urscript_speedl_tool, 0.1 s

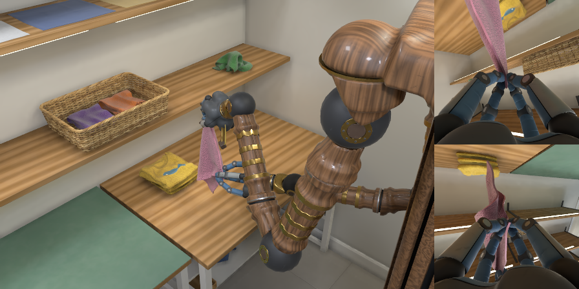R -11 963 1243, -89 16 43, -41 -69 -59, 3, tips 0 -10 179, 11 4 180, 1 12 180, -11 -3 179. L -50 724 1282, -37 53 76, -70 39 -60, 0, tips 0 11 180, 14 -2 179, 3 -9 182, -10 2 181. Base. Camera 1196, -2 55 83, 100 3 0

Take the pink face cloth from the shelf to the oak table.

speedl(in_tool([-0.035, -0.027, -0.028, 0.13, 0.12, -0.09]), a=5) # right
rq_move(255) # right
set_thumb([0.000, 0.000, 0.000]) # right
set_index([0.000, 0.000, 0.000]) # right
set_middle([0.000, 0.000, 0.000]) # right
set_ring([0.000, 0.000, 0.000]) # right
speedl(in_tool([0.011, 0.015, -0.001, 0.03, 0.07, -0.30]), a=5) # left
rq_move(255) # left
set_thumb([0.000, 0.000, 0.000]) # left
set_index([0.000, 0.000, 0.000]) # left
set_middle([0.000, 0.000, 0.000]) # left
set_ring([0.000, 0.000, 0.000]) # left
set_base([0.000, 0.000, 0.00])
